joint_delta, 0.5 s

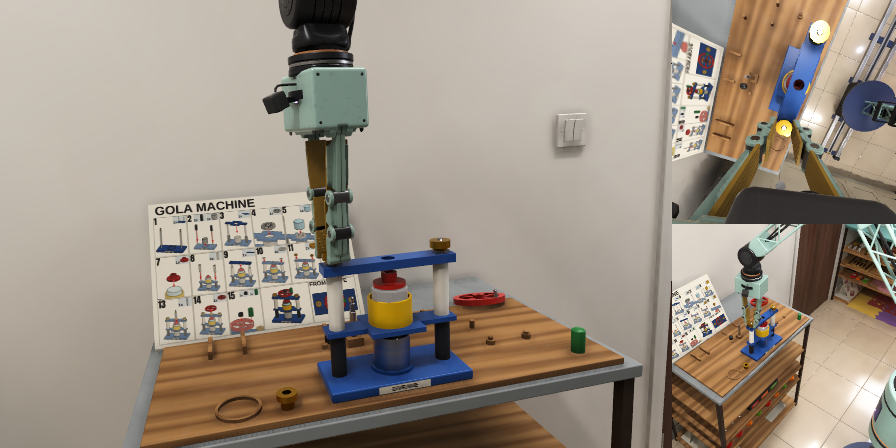R joints 2 35 102 0 43 89, 797 -21 1113, 1 0 -100, -100 0 -1, 31. Torso joints 234. Base. Camera 144 268 1270, 90 -41 -18, -42 -90 -6

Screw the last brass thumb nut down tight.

R500500500500500505494 B500500500
